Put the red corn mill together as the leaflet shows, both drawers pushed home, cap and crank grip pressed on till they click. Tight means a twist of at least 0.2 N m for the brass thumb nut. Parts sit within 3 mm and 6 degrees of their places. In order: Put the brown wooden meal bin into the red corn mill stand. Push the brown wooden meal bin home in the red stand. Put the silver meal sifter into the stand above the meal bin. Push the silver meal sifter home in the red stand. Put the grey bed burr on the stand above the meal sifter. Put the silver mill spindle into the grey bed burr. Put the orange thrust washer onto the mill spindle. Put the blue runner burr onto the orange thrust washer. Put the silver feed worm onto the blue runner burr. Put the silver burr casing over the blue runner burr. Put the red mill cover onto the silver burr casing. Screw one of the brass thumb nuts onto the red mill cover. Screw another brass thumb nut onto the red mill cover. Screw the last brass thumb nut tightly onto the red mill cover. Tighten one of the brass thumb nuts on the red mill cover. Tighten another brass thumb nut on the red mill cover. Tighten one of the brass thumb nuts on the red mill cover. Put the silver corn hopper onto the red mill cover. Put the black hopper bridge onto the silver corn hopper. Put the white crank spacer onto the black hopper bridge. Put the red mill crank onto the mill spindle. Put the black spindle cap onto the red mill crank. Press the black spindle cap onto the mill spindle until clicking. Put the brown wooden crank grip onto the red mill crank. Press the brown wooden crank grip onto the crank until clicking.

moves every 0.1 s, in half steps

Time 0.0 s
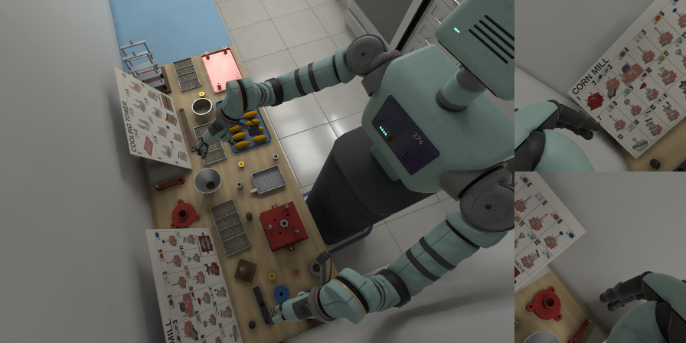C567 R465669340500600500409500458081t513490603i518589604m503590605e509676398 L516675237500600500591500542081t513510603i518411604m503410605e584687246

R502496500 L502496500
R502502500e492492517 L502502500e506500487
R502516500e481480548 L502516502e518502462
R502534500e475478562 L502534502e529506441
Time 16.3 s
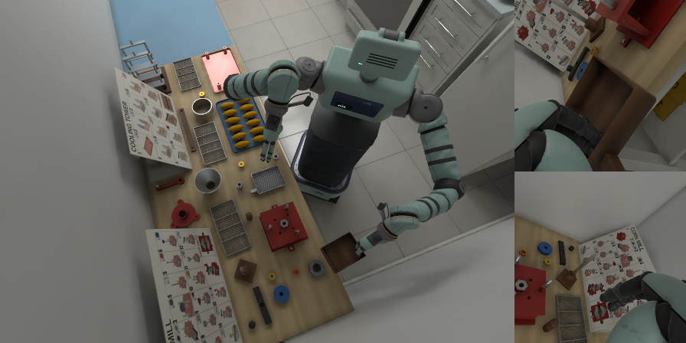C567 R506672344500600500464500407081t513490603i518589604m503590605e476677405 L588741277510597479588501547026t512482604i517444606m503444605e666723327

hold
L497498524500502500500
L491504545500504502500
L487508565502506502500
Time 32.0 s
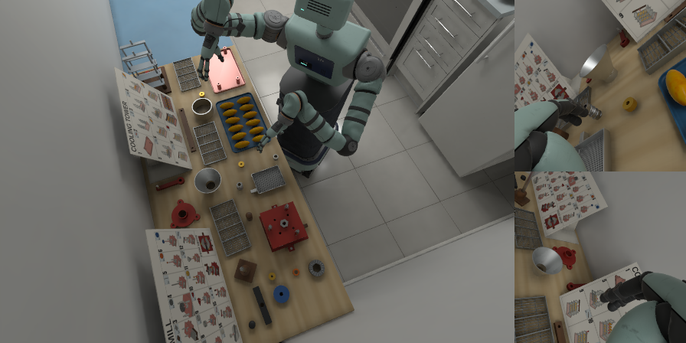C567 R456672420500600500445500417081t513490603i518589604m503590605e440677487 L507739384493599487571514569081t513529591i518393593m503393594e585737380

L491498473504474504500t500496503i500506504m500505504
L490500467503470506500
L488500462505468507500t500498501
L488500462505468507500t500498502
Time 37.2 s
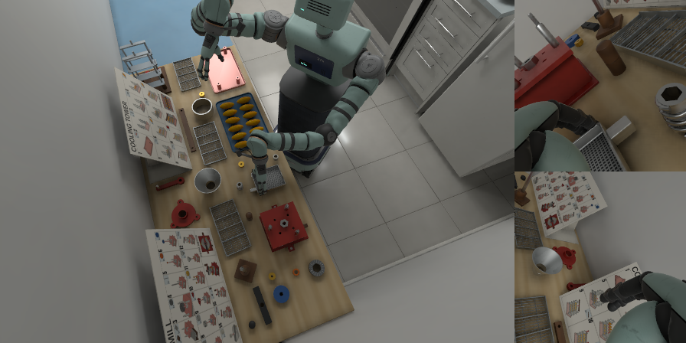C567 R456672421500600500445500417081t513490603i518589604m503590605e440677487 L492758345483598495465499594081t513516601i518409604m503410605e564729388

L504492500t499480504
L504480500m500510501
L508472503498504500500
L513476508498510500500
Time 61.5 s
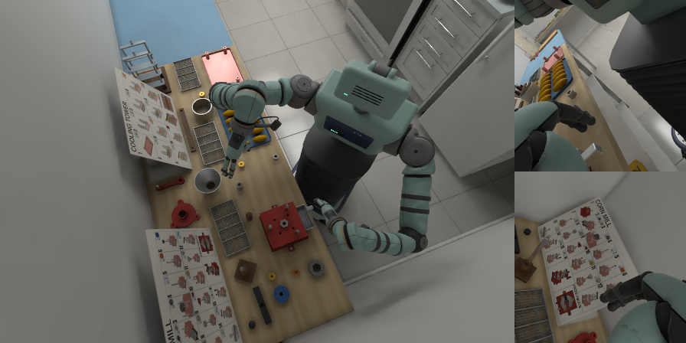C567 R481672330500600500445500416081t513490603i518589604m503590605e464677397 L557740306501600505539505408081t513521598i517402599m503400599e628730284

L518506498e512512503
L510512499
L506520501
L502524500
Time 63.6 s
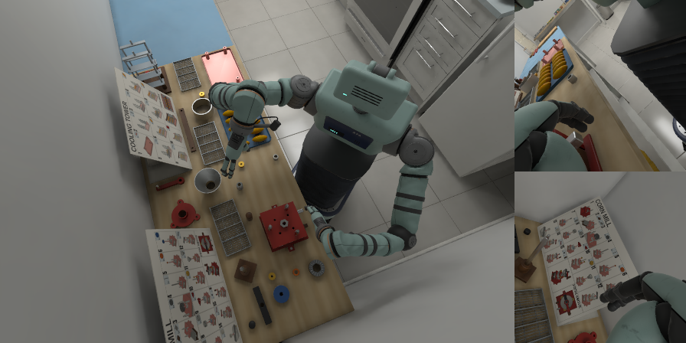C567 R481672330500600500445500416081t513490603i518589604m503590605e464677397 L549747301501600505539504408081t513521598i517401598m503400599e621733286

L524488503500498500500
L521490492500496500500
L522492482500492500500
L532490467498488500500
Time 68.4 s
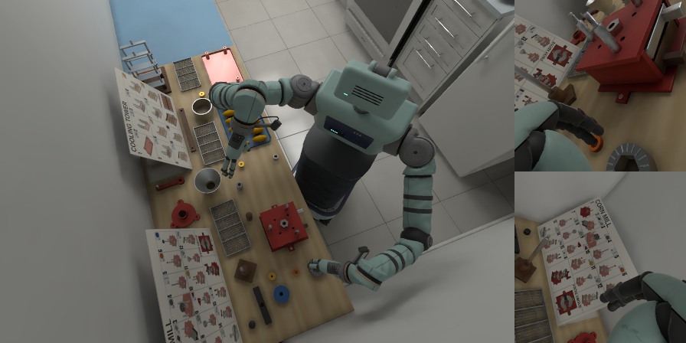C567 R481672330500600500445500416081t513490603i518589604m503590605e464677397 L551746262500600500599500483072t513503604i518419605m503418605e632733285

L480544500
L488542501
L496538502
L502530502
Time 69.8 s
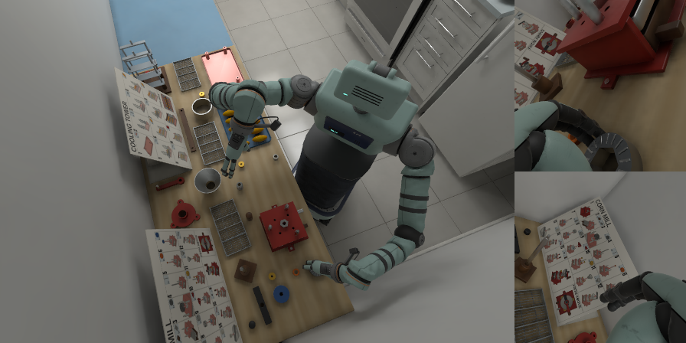C567 R481672330500600500445500416081t513490603i518589604m503590605e464677397 L548757261500600500599500483057t513496604i518427605m503425605e630739288

Lt500495500i500501500m500505500
Lt500501500m500505500
Lt500499500i500501500m500501500
Lt500491500i499507500m500502500
Lt501481498i499512499m500504499
Lt501476497i499515499m500507499
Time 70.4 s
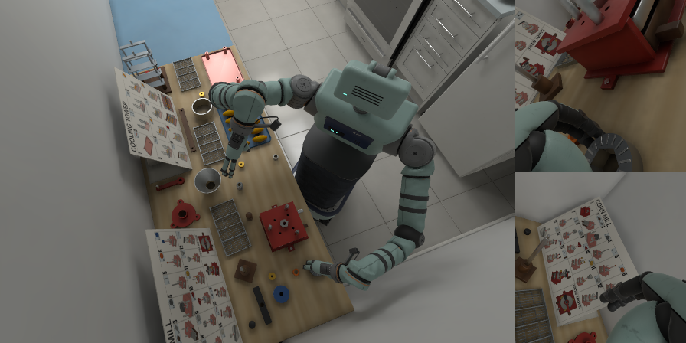C567 R481672330500600500445500416081t513490603i518589604m503590605e464677397 L548757261500600500599500483052t513493605i518429605m503428605e630739288

hold
Lt501477496i500516498m500509498
Lm501509499
hold
hold
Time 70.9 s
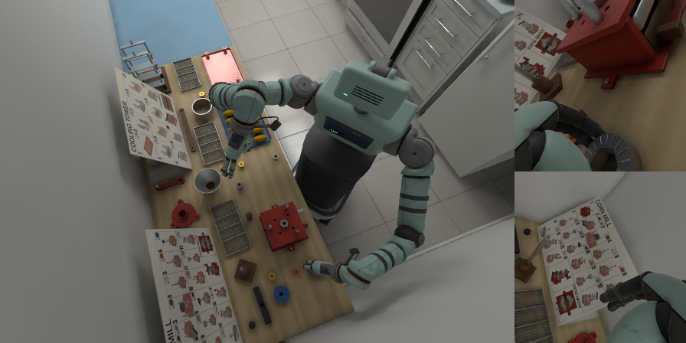C567 R481672330500600500445500416081t513490603i518589604m503590605e464677397 L548757261500600500599500483050t513492604i519430605m504429605e630739288

L502490502
L500482502
L498470504
L491460507
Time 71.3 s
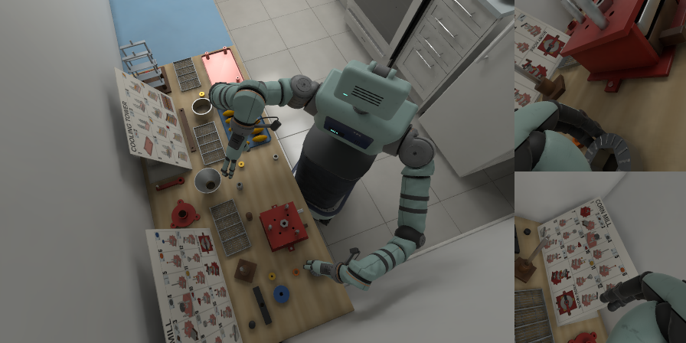C567 R481672330500600500445500416081t513490603i518589604m503590605e464677397 L548755262500600500599500483050t513492604i519430605m504429605e630738287

L474448513500504500500
L460440520500508500500
L447430524500510500500e437462491
L439422527500510500500e426454494
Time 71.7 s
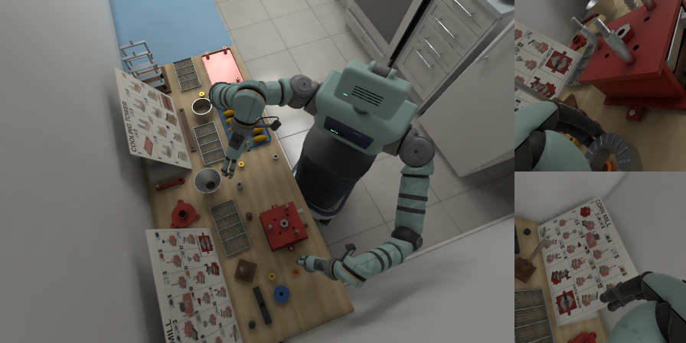C567 R481672330500600500445500416081t513490603i518589604m503590605e464677397 L539742265501600500598499478050t513492604i519430605m504429605e621730285

L434418529500510502500
L434418529500510502500
L436420529498512500500
L440422534498512502500
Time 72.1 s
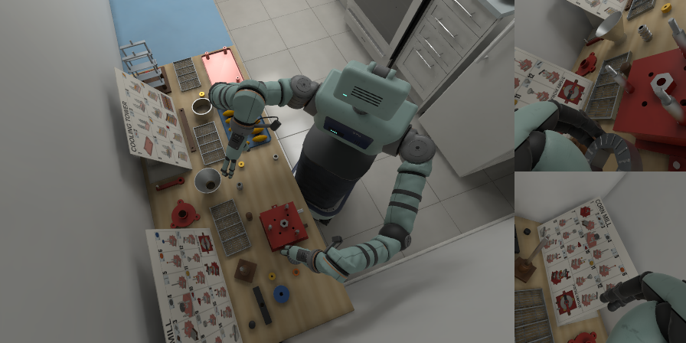C567 R481672330500600500445500416081t513490603i518589604m503590605e464677397 L524725271501600500595499470050t513492604i519430605m504429605e605716284

L451434547500512502500
L463452562500512502500
L484478575500512502500
L505502581500510500500
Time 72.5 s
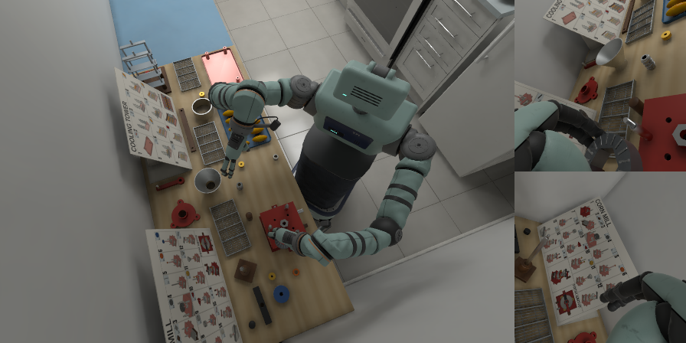C567 R481672330500600500445500416081t513490603i518589604m503590605e464677397 L515716284500600500592500461050t513492604i519430605m504429605e596709287

L514512572500508500500
L516514558502508500500t502476496i498515498
L513516544
L511520531500504500500
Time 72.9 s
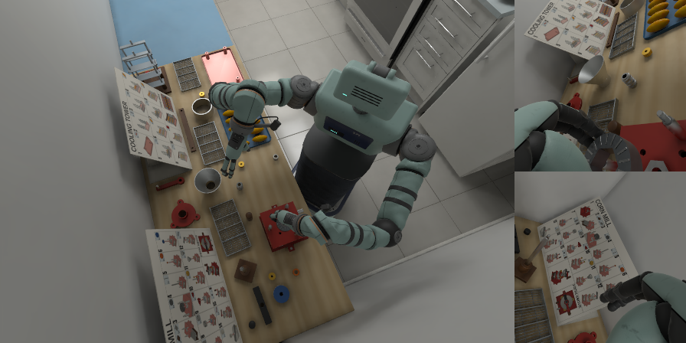C567 R481672330500600500445500416081t513490603i518589604m503590605e464677397 L517720297500600500590500456050t513492604i518430605m504429605e599715287

L506524519e501530508
L505530511
L503542506
L504546502
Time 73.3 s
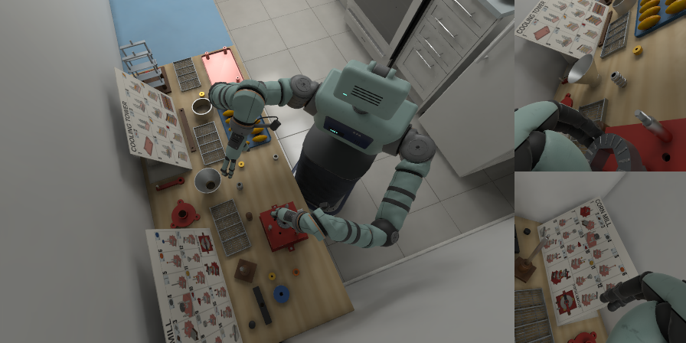C567 R481672330500600500445500416081t513490603i518589604m503590605e464677397 L518728300500600499589499455050t513492604i518430605m504429605e600721288

L504534500
L504518500
hold
hold
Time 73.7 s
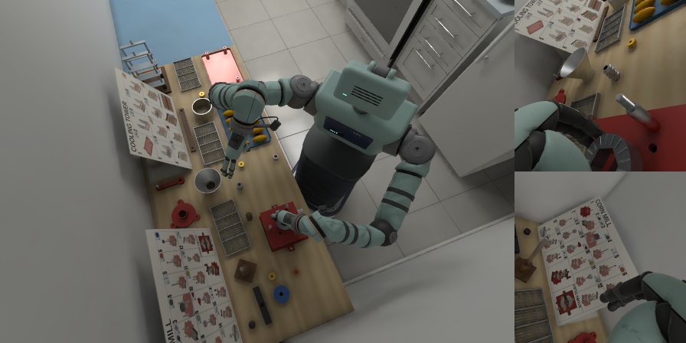C567 R481672330500600500445500416081t513490603i518589604m503590605e464677397 L518734300500600499589499455050t513492604i518430605m504429605e601725289

hold
hold
L502500500500502502500
L502506500498506504500
L504506502
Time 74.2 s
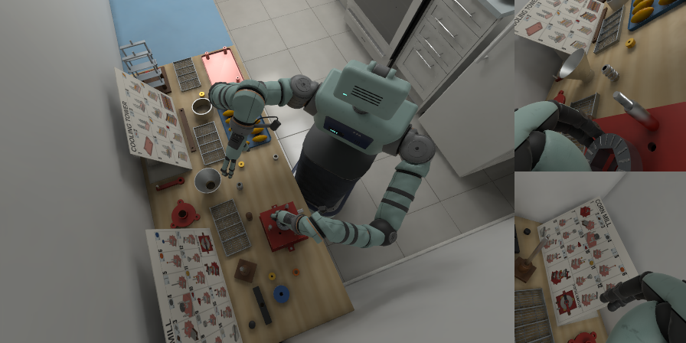C567 R481672330500600500445500416081t513490603i518589604m503590605e464677397 L518735299499600499588500453050t513492604i518430605m504429605e601727289

L504506502
L502506500
L502504500
hold
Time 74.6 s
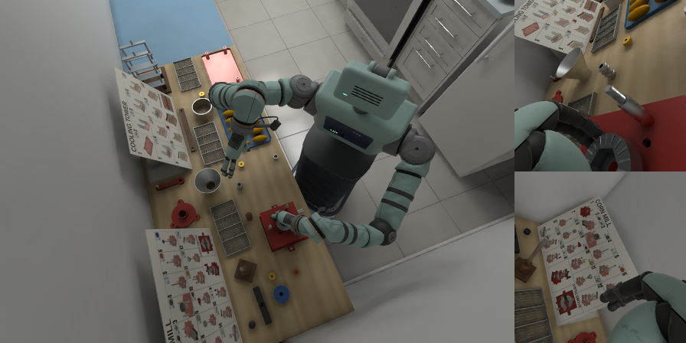C567 R481672330500600500445500416081t513490603i518589604m503590605e464677397 L518737299499600498588500453050t513492604i518430605m504429605e601728290

hold
hold
L504504502
L504510502
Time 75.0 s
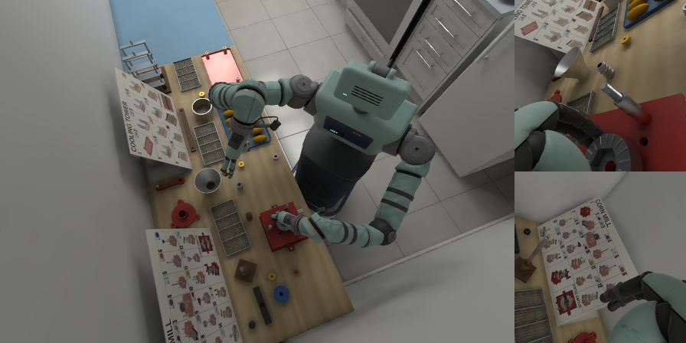C567 R481672330500600500445500416081t513490603i518589604m503590605e464677397 L518738300499600498588500453050t513492604i518430605m504429605e602729290

L502506502
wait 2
Rm500499500 L502496500
Ri498500500m500487500
Ri497500500m500460488 Lt500476496m500508498
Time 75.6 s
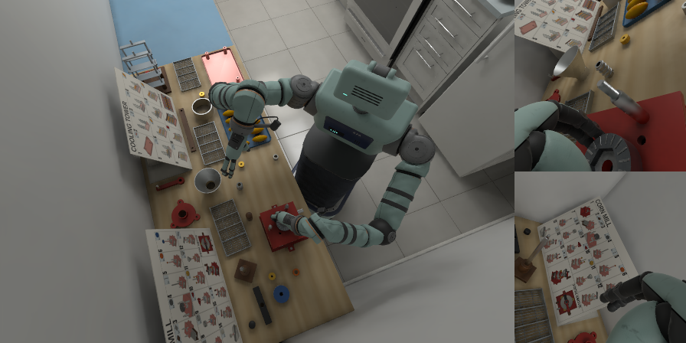C567 R481672330500600500445500416081t513490603i517589604m503587605e464677397 L518739300499600498588500453050t513492604i518430605m504429605e602729290

Ri496500500m501453471
Ri497500500m502464460
Rm502484468
Ri499500500
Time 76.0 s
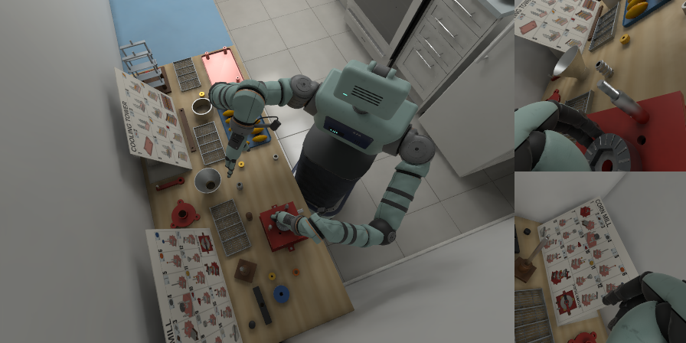C567 R481672330500600500445500416061t513490603i514589604m505538568e464677397 L518739300499600498588500453050t513492604i518430605m503429605e602729290

hold
hold
R503510488496506498500t500505501i500495501 L502498502t500488499i500508499m500504499
R501524472494512495500t500511501i500489501e500516486 Lt501500500i500501500m500501500
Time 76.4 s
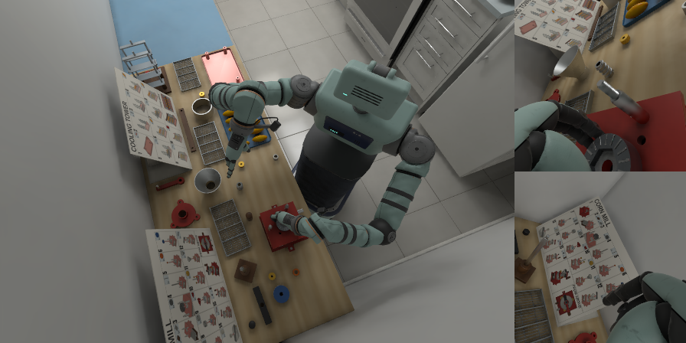C567 R481673329501600499444500417059t513490604i513588604m505537563e464678396 L518739300499600498588500453051t513492604i518430605m503429605e602729290

R499538456491516495500t500512501i500489501e500518486 L502498500500500502500t500501500i500499500m500499500
R498550443489520493500t500513500i500488500 L502494500t500501500i500498500m500498500
R501558436487522492500t500512500i500487500 L504476500t500501500i500498500m500497500
R502562432485524492500t500512500i500488500 L504456500t500502500i500497500m500497500e489478495
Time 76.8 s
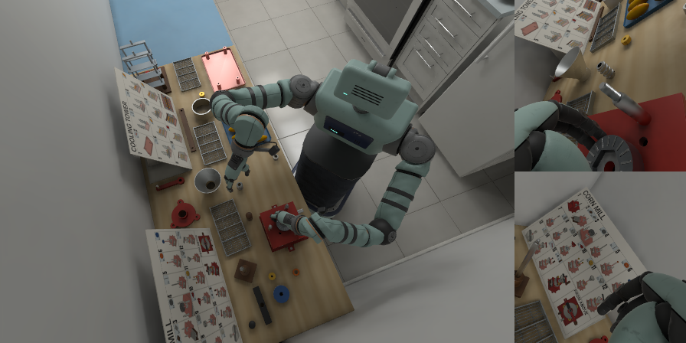C567 R480684317506599491432497427036t513506605i513572605m505537563e465684391 L518737300498600498588501453055t513495604i518428605m503427605e602728290

R500562432483526490500t500505500i500496500 L502444500t500506500i500494500m500494500
R500562432483528490500t501515498i501487498m500500498 L502442502t500505500i500495500m500496500
R500562432485526490500t500502500i500497500m499500500 L506450503t500503500i500497500
R500564432485526490500t500502500e523560452 L510462501502500500500m501500500
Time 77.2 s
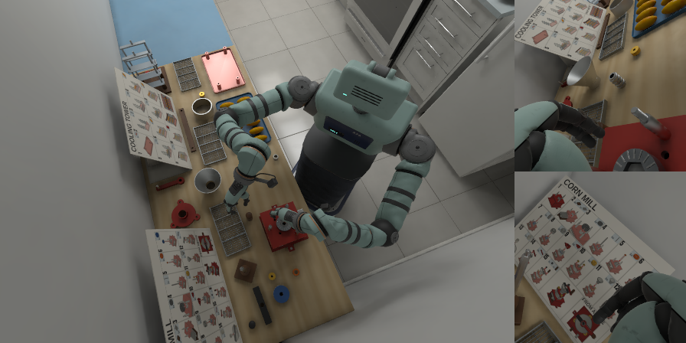C567 R480699300511597478418496442018t513518604i514560605m505537562e467695382 L518726300498600498588501453065t513500604i518422605m503422605e600721288

R500564430485526492500i499503501m500500501e530566449 L516470500504500500500
R500564430485526492500e534562451 L525472497506498501500t500499500
R502564430485526490500 L541470494510496501500
R502560432485526492500 L557472494514496502500
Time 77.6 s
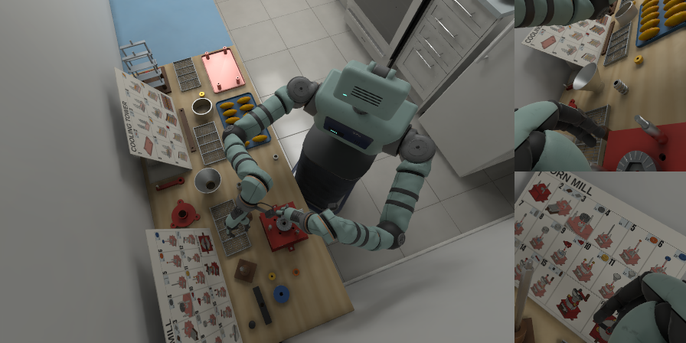C567 R479714284513593466408498460022t513516604i513563605m505537562e474708372 L524720299498600503589503455065t513499604i518422605m504423605e604718285

R501554440485524494500 L577492492520496502500
R502546450487520494500 L591514492524494503500e584546489
R502534462491516495500 L596532490524494503500e591558500
R501522474492512497500 L596540490524494503500e596560509
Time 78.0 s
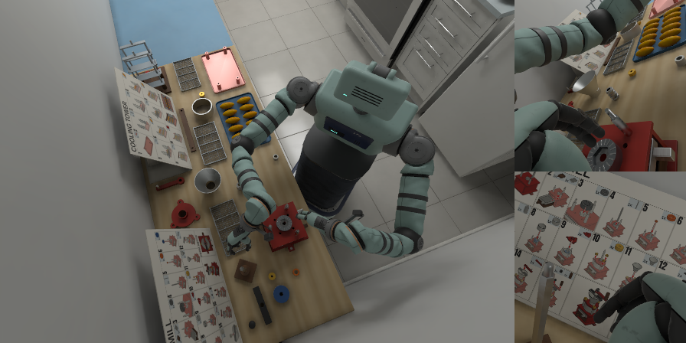C567 R479725272511589456403500475022t513516604i513563605m505537562e481713365 L542722297494598518591513460064t513499604i518422605m504423605e622726283

R499510490 L594544490524494503500e597556517
R500500500 L591544492522496502500e594552524
L583538493520496502500e585542528
L573534494518496502500e571534528
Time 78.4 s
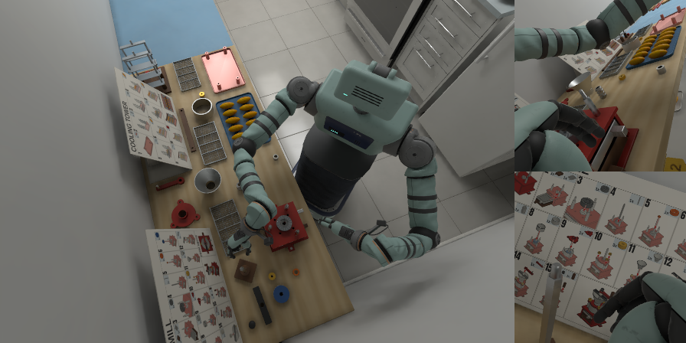C567 R479726270510588454403499477022t513516604i513563605m505537562e482713364 L562732296490594534592522467064t513499604i518422605m504423605e644737288

L557526496514498500500e552524524
L538518498510498499500
L518508500
R500498504
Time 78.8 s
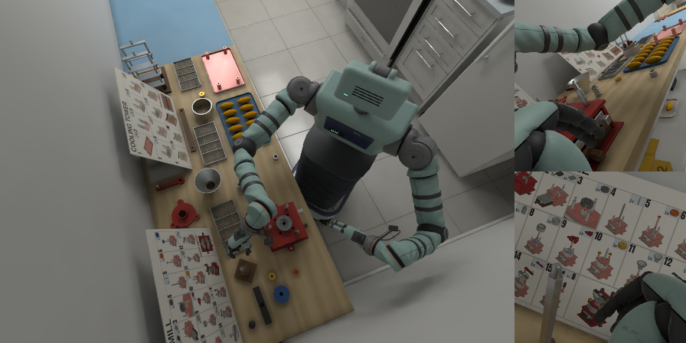C567 R479726270510588454403499477022t513516604i513563605m505537562e482713364 L571736295489591541592525470064t513499604i518422605m504423605e653741292

L500498502
hold
hold
hold
R502494504
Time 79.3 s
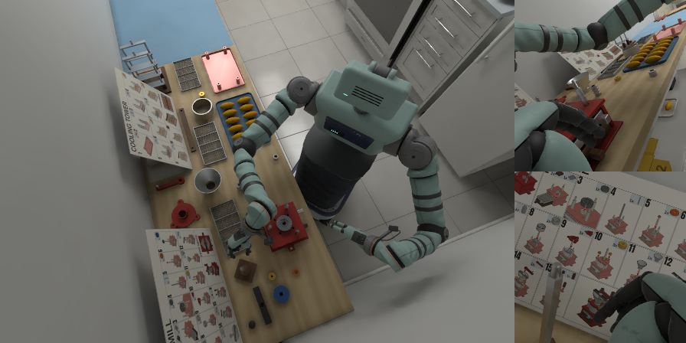C567 R479726270510588454403499477022t513516604i513563605m505537562e482713364 L571736295489591541592525470064t513499604i518422605m504423605e653741292

R501494506500500498500 L498498504
hold
R500496504
hold
hold
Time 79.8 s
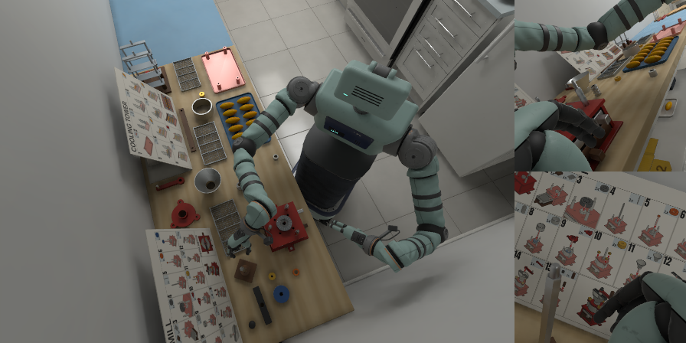C567 R479726270511588455403500477022t513516604i513563605m505537562e481713364 L570736295489591541592525470064t513499604i518422605m504423605e652741292

R502504486500498502500
R501510470500496502500
R504514464498496500500
R506514466
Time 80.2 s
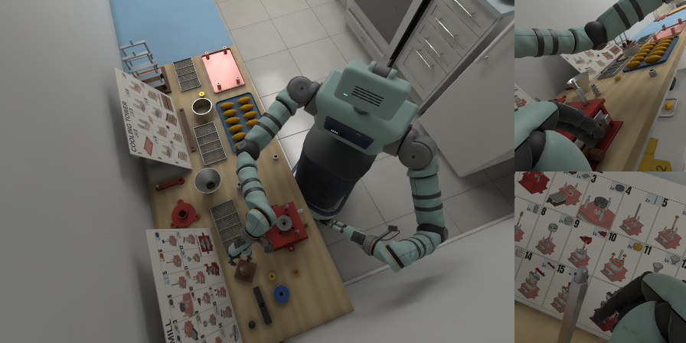C567 R480729263512588455403500475022t513516604i513563605m505537562e485712361 L570736295489591541592525470064t513499604i518422605m504423605e652741292

R507512471
R509508477
R505504489
hold
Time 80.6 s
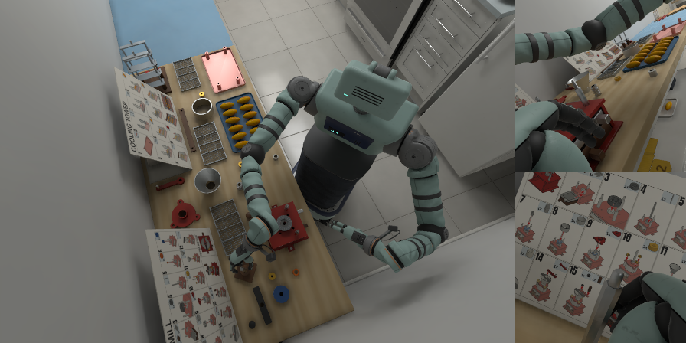C567 R481731258512588454403500475022t513516604i513563605m505537562e490711357 L570736295489591541592525470064t513499604i518422605m504423605e652741292

hold
R500496504500500500500
R500496504
Rt500503500i500497500
Rt500505500i500494500
Rt500505500
